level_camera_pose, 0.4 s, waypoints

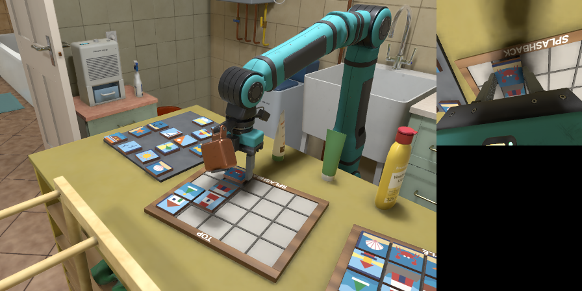R 55 469 741, 0 100 0, 81 0 -58, 54. Camera 507, 0 47 88, 100 -1 0
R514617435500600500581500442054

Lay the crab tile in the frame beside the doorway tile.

R513617436500600500581500442044
